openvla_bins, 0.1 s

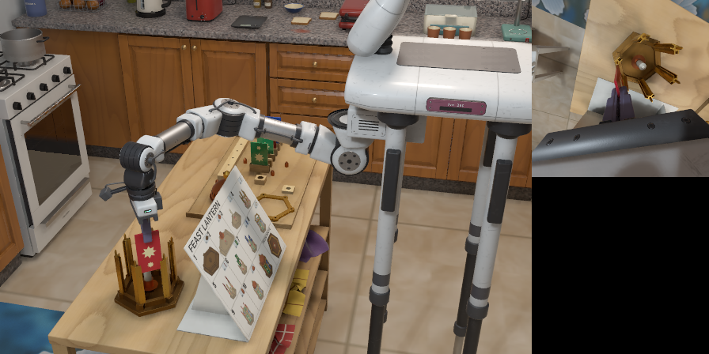R -297 148 1673, 1 87 49, -37 -45 81, 3. Base. Camera 1181, -2 -87 -49

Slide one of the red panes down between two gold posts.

128 139 134 128 128 128 0 128 128 128
